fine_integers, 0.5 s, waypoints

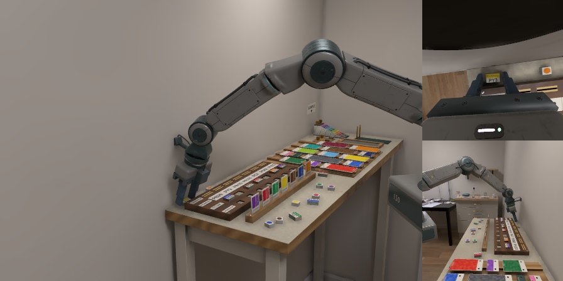R 734 -208 0, 25 -23 -94, -68 -73 0, 44. Base. Camera 756 1027 491, -8 -96 -25, -100 9 -2
73440,-20822,3,27738,-10900,4784,4392,0,0,0

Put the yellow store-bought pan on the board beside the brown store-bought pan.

73452,-20811,294,27737,-10899,4787,2792,0,0,2
